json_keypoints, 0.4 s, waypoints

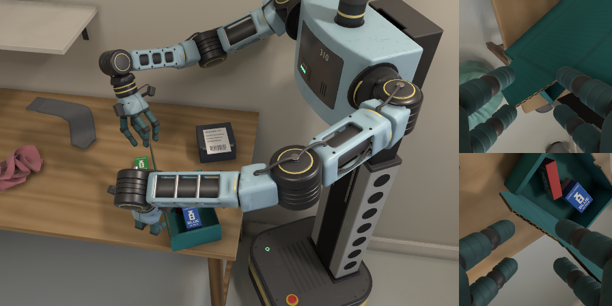R 554 -135 213, -12 42 -90, -56 72 41, 31, tips 19 -24 131, 19 23 131, -19 24 131, -19 -24 131. L 572 126 212, -21 -39 -90, -60 -68 43, 32, tips 19 24 132, 19 -24 131, -19 -24 131, -19 24 131. Base. Camera 619 764 1031, -23 -66 -71, -94 34 0
{"right": {"points": [568.2, -185.5, 320.7, 567.9, -153.5, 202.3, 539.2, -116.7, 223.3], "thumb": [18.6, -24.0, 131.3], "index": [18.6, 23.5, 130.9], "middle": [-18.6, 23.8, 130.7], "ring": [-18.6, -24.0, 131.0]}, "left": {"points": [597.2, 173.2, 320.1, 556.7, 108.8, 223.7, 587.9, 144.0, 201.2], "thumb": [18.6, 24.1, 131.6], "index": [18.6, -24.3, 131.4], "middle": [-18.6, -24.2, 130.6], "ring": [-18.6, 24.1, 131.4]}, "base": [0.0, 0.0, 0.000]}

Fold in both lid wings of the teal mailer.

{"right": {"points": [570.7, -180.8, 320.0, 569.4, -149.9, 201.2, 541.6, -112.1, 222.5], "thumb": [18.6, -24.2, 131.3], "index": [18.6, 23.8, 131.0], "middle": [-18.6, 24.2, 130.8], "ring": [-18.6, -24.4, 130.7]}, "left": {"points": [596.4, 173.5, 320.2, 556.5, 108.4, 224.0, 587.7, 144.1, 201.2], "index": [18.6, -24.1, 131.4], "middle": [-18.6, -24.6, 130.7], "ring": [-18.6, 24.0, 131.5]}, "base": [-0.1, 0.1, 0.000]}
